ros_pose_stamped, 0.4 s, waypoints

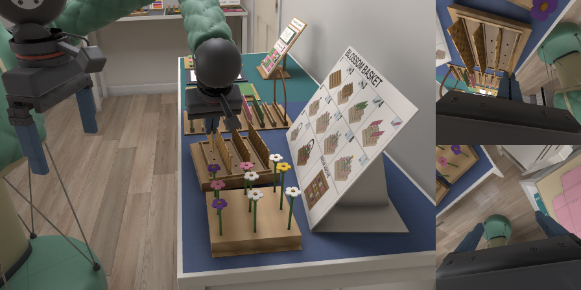R 645 -363 266, 0 0 -100, 0 -100 0, 110. L 761 -36 143, -22 45 -86, -90 -45 0, 2. Camera 984 -756 516, -24 84 -48, 96 26 -3
right_pose: {position: {x: 0.6450, y: -0.3631, z: 0.2657}, orientation: {x: -1.000, y: 0.000, z: 0.001, w: 0.001}}
right_gripper: {position: 0.1100}
left_pose: {position: {x: 0.7613, y: -0.0358, z: 0.1433}, orientation: {x: -0.821, y: 0.508, z: 0.222, w: 0.138}}
left_gripper: {position: 0.0017}

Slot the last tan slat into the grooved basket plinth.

right_pose: {position: {x: 0.6450, y: -0.3625, z: 0.2663}, orientation: {x: -1.000, y: 0.000, z: 0.001, w: 0.001}}
left_pose: {position: {x: 0.7574, y: -0.0480, z: 0.0970}, orientation: {x: -0.822, y: 0.507, z: 0.221, w: 0.134}}
left_gripper: {position: 0.0004}
